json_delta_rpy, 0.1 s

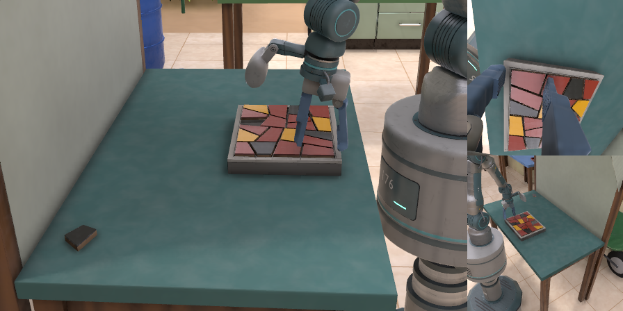R 374 -18 68, 15 -9 -98, 85 -49 17, 67. Base. Camera 870 1006 604, -29 -85 -45, -94 33 -2

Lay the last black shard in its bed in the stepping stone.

{"arm": {"position": {"x": 0.2, "y": 0.7, "z": 5.8}}}
